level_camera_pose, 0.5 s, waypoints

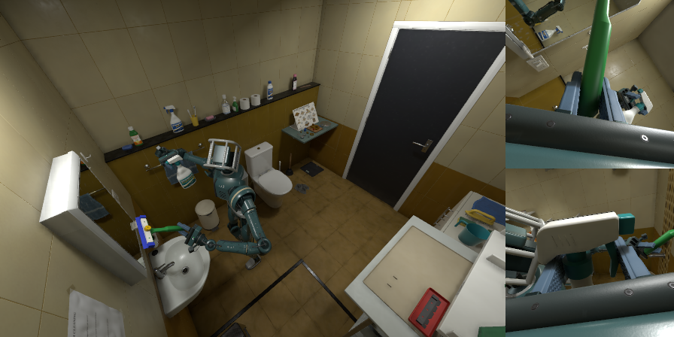R -528 727 906, 74 1 -67, -67 -1 -74, 63. L -479 912 581, -85 -41 34, 52 -75 40, 23. Base. Camera 1374, -4 66 75, 100 7 0
R368682477574501433433499426063 L380728395415459534552425540023 B500500500

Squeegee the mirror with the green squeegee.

R366668486577501436436501423060 L375697395416457533554426540001
